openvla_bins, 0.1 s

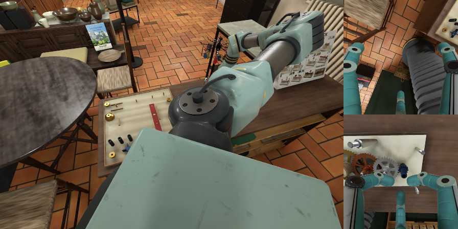R 289 -173 803, 0 60 80, 98 15 -11, 27, tips 0 -22 132, 19 10 133, -18 10 132. L -459 150 234, 0 60 80, 32 -76 57, 142, tips 0 82 147, 71 -41 147, -71 -41 147. Base. Head -71 53. Camera 652, 0 -60 -80

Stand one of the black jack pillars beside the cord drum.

115 135 123 128 129 130 48 128 128 128 128 128 128 128 128 128 128 128 128 128 128 128 255 128 128 128 128 128 128 128 128 128 128 128 128 128 128
